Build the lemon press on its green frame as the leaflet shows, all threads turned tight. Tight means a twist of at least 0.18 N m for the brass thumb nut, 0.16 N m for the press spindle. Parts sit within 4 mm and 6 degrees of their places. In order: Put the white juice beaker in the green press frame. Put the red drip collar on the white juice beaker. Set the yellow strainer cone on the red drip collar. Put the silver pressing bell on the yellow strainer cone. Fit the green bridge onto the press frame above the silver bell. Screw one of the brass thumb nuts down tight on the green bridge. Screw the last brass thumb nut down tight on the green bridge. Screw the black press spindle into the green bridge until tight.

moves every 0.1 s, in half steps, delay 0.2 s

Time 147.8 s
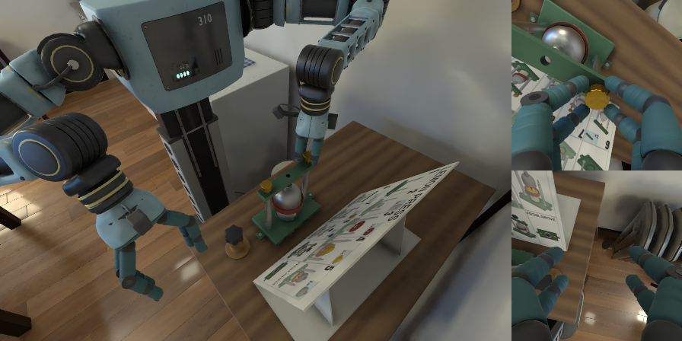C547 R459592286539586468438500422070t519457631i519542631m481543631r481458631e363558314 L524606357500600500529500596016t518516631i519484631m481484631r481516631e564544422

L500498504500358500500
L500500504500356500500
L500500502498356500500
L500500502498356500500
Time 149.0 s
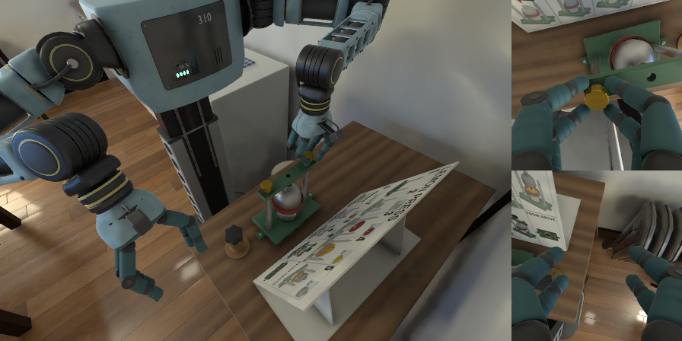C547 R459592286539586468438500422070t519457631i519542631m481543631r481458631e363558314 L524606357500600500414500449016t518516631i519484631m481484631r481516631e564546423

L500500502498356500500
L500500502498358500500e500500500
L500498502500358500500
L500498502500356500500
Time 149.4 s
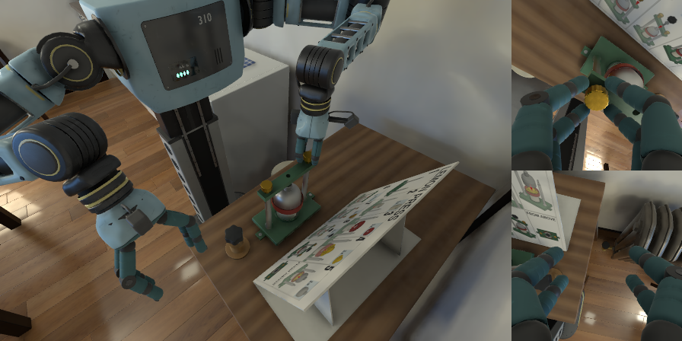C547 R459592286539586468438500422070t519457631i519542631m481543631r481458631e363558314 L524606357500600500478500402016t518516631i519484631m481484631r481516631e564547423

L498498502500356502500
L498500504500356500500
L500500504500356500500
L500500504500356500500
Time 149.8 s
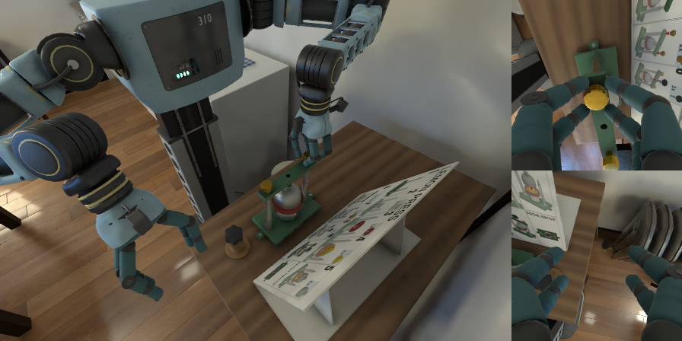C547 R459592286539586468438500422070t519457631i519542631m481543631r481458631e363558314 L524606357500600500556500417016t518516631i519484631m481484631r481516631e564547423

L500500502500356500500e500504500
L500500502500356502500
L500500502500356502500
L500498502500364500500
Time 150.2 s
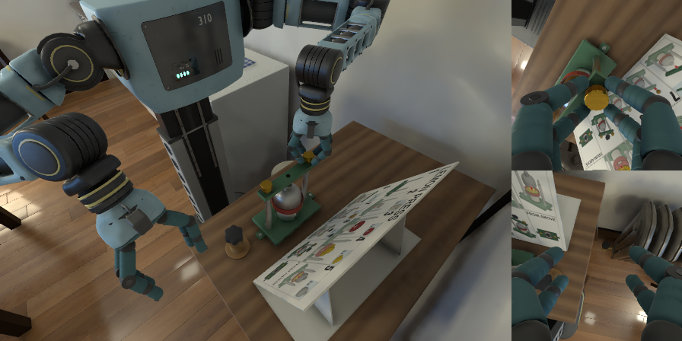C547 R459592286539586468438500422070t519457631i519542631m481543631r481458631e363558314 L524606357500600500599500484016t518516631i519484631m481484631r481516631e564549423

L500498502500402500500
L500498502500446500500
hold
Lt500495500i500505500m500504500r500495500
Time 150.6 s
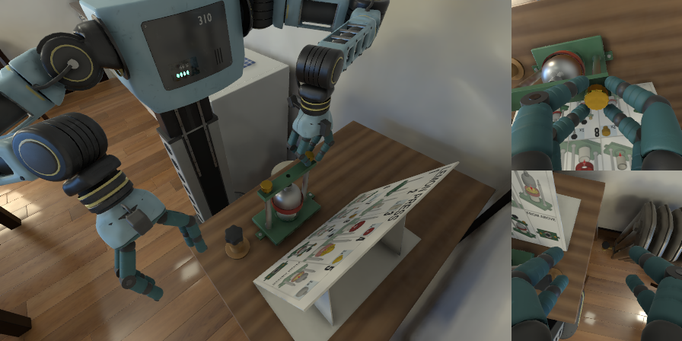C547 R459592286539586468438500422070t519457631i519542631m481543631r481458631e363558314 L524606357500600500586500550016t518516631i519484631m481484631r481516631e564550423

hold
Lt500495500i500505500m500504500r500495500
Lt500495500i500505500m500504500r500495500
Lt500495500i500505500m500504500r500495500
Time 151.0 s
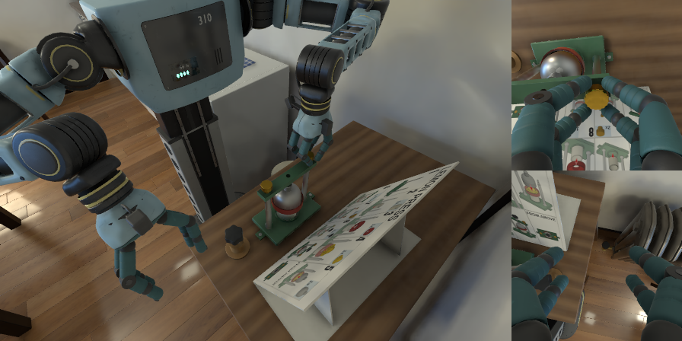C547 R459592286539586468438500422070t519457631i519542631m481543631r481458631e363558314 L524606357500600500584500554008t518512631i519488631m481487631r481513631e564550423

Lt500495500i500505500m500504500r500495500
Lt500501500i500500499m500504500r500495500
L500500502i500499500m500504501
Lt500498499i500502499m500501500r500498499
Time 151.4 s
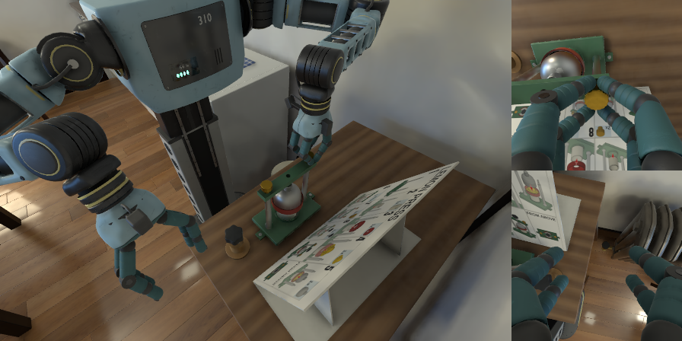C547 R459592286539586468438500422070t519457631i519542631m481543631r481458631e363558314 L524606357500600500584500554000t518508632i519492631m481491631r481508631e564550423

Lt500485493i500520490m500517490r500481489
Lt500475485i500535476m500532476r500466475
Lt500474483i500537471m500536471r500463470
hold
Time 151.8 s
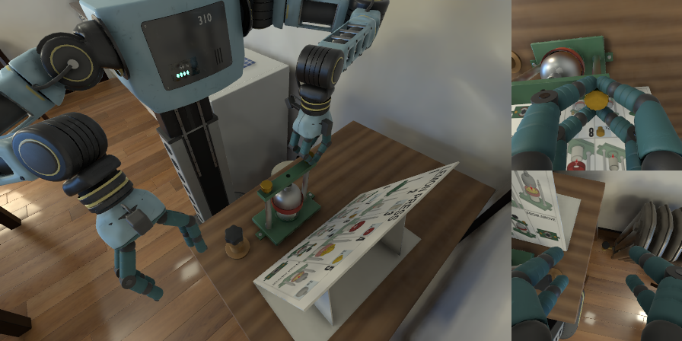C547 R459592286539586468438500422070t519457631i519542631m481543631r481458631e363558314 L524606357500600500584500554000t519505630i519494630m481494630r481505631e564550423

Li500537471r500464470
Lt500475484i500537470m500536471r500463469
Lt500475483i500538469m500536470r500463468
Lt500474482i500538468m500537469r500462467
Li500539467m500537468r500462466
Lt499473481i500539466m500538467r500461465
L500498502500524500500i500540465m500538466r500461464
L500498502500566500500
L500498502500608500500e502490500
L500498502500632500500
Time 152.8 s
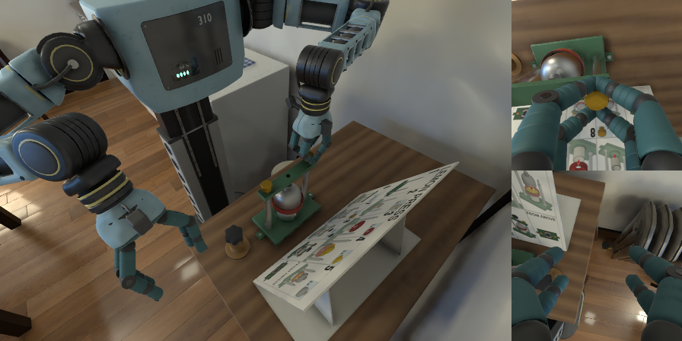C547 R459592286539586468438500422070t519457631i519542631m481543631r481458631e363558314 L524606357500600500587500549000t519504629i519495630m481495630r481504630e564550423

L500498502498640500500
L500498502498642500500
L500498502498644500500
L500498502500644498500
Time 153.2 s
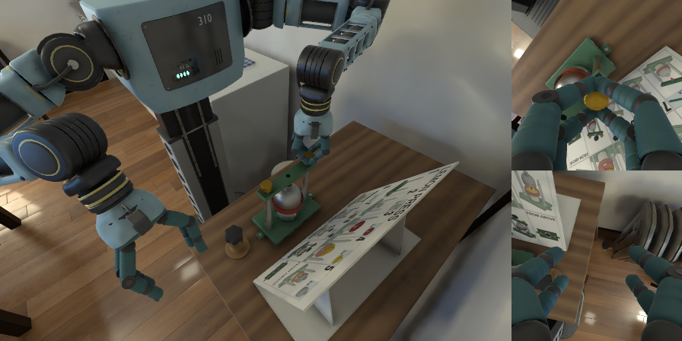C547 R459592286539586468438500422070t519457631i519542631m481543631r481458631e363558314 L524606357500600500598500480000t519504629i519495630m481495630r481504630e564549423

L500498502500644498500e500488496
L500498502500644498500
L500498502500644500500
L500498504500644500500
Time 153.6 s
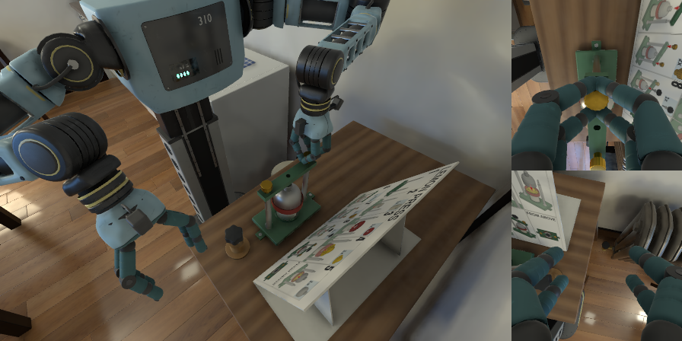C547 R459592286539586468438500422070t519457631i519542631m481543631r481458631e363558314 L524606357500600500553500415000t519504629i519495630m481495630r481504630e564548423

L500498504500644500500
L500500504498644500500
L500500502498644500500
L500498502500644500500e500492498
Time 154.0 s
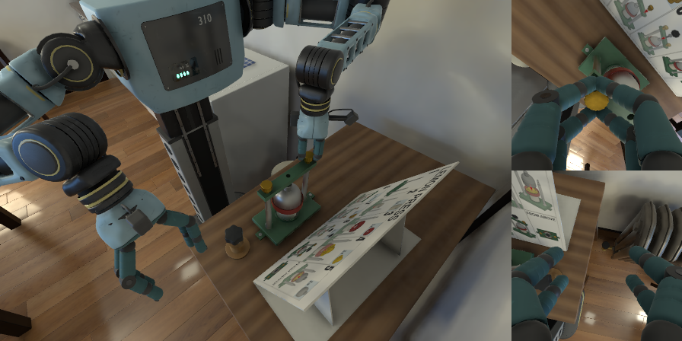C547 R459592286539586468438500422070t519457631i519542631m481543631r481458631e363558314 L524606357500600500474500403000t519504629i519495630m481495630r481504630e564547422

L500498502500644500500
L500498502500644500500
L500498502500644500500
L500498502500642500500
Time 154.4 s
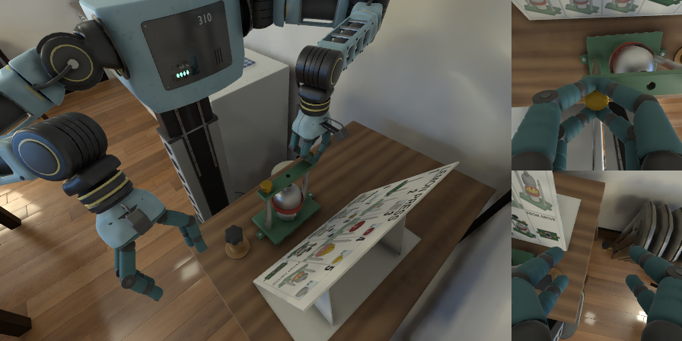C547 R459592286539586468438500422070t519457631i519542631m481543631r481458631e363558314 L524606357500600500412500452000t519504629i519495630m481495630r481504630e564546422

L500500502500642500500
L500500502500644500500e500490498
L500498502500644500500
L500498502500644500500
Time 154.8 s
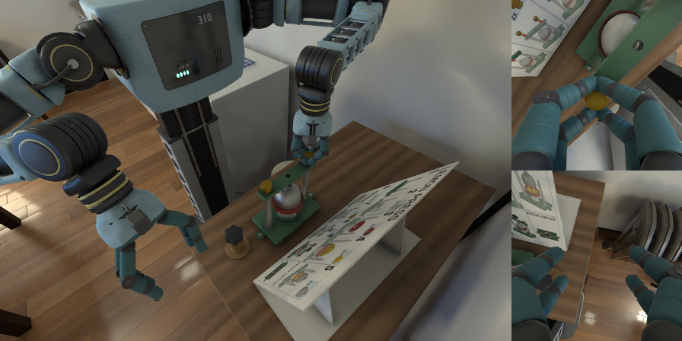C547 R459592286539586468438500422070t519457631i519542631m481543631r481458631e363558314 L524606357500600500405500530000t519504629i519495630m481495630r481504630e564546422

L500498502500644500500
L500500502500644500500
L500500502500644500500
L500498502500644500500
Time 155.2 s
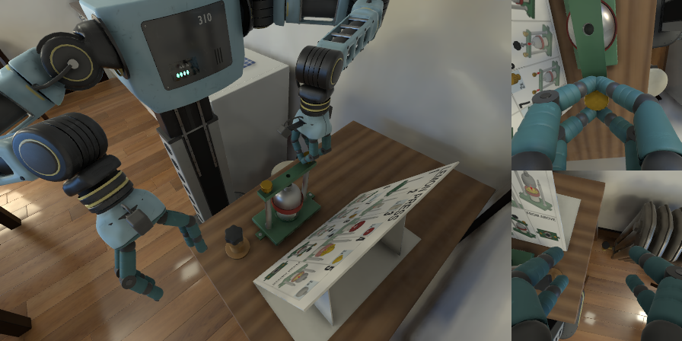C547 R459592286539586468438500422070t519457631i519542631m481543631r481458631e363558314 L524606357500600500457500590000t519504629i519495630m481495630r481504630e564545422

L500498502500620500500t500476484i500537470m500535471r500464469
L500498502500576500500t500489493i500521486m500520487r500480486
Lt500506500i500498498m500498498r500503498
Lt500512502i500489501m500489501r500512501
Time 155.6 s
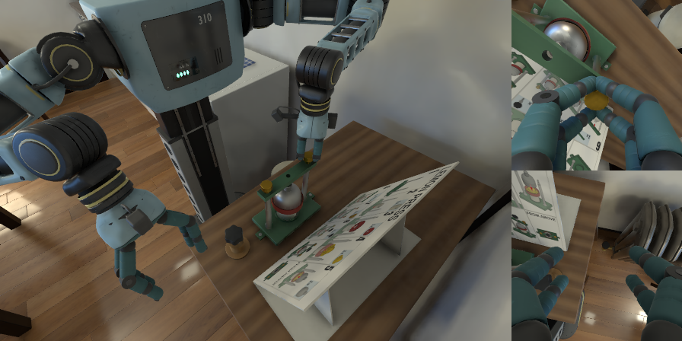C547 R459592286539586468438500422070t519457631i519542631m481543631r481458631e363558314 L524606357500600500530500595000t519504629i519495630m481495630r481504630e564544422

hold
Li500490502m500491502
Li500495501m500496501
L500500502i500499500
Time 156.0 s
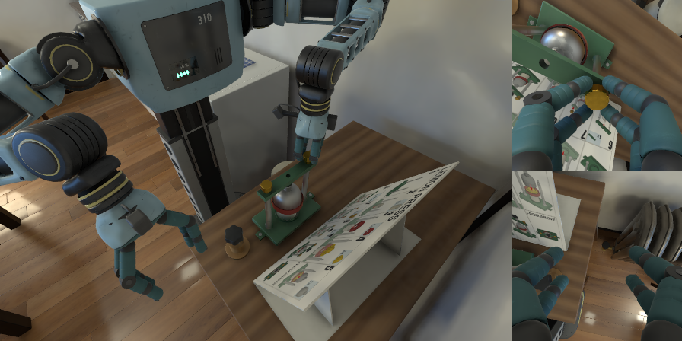C547 R459592286539586468438500422070t519457631i519542631m481543631r481458631e363558314 L524606357500600500539500592012t519515631i519486630m481486630r481514631e564544422

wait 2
L500500502500456500500
L500500504500410500500e502496502
L500500504500374500500
L500498502498362500500
